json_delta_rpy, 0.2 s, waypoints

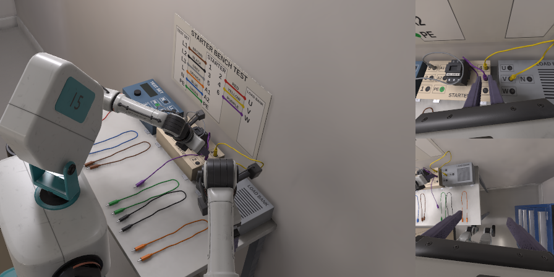R 384 -216 404, 22 17 -96, -13 -97 -20, 128. L 641 244 128, 58 13 -80, 22 -98 0, 19. Base. Camera -58 -731 1309, 43 59 -68, 85 -51 10

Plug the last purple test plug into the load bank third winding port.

{"right": {"position": {"x": 0.3, "y": 0.4, "z": -0.2}, "rotation": {"roll": -0.1, "pitch": 0.2, "yaw": 0.0}}, "left": {"position": {"x": -18.4, "y": 1.7, "z": 31.0}, "rotation": {"roll": -1.9, "pitch": 8.7, "yaw": 0.4}}}
